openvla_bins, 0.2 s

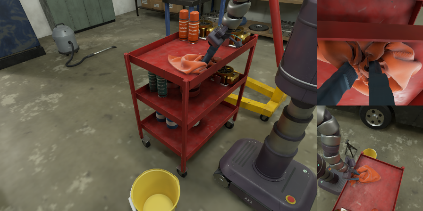R 254 -241 1029, -29 58 76, -54 56 -63, 25. Camera 1326, -7 -77 -64

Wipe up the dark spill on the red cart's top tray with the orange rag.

143 117 140 127 143 133 0
